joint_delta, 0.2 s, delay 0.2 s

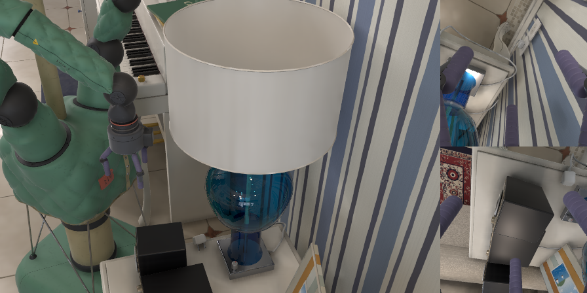R joints -11 -7 31 114 -26 49 30, 374 -154 298, 0 0 -100, 0 100 0, 102. L joints 0 15 13 108 -28 46 30, 479 221 273, 3 0 -100, -18 98 -1, 88. Torso joints 66. Camera 1009 -870 1070, -38 71 -59, 88 48 1

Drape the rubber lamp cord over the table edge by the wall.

R616387482604488490390501 L430520599515392380897493
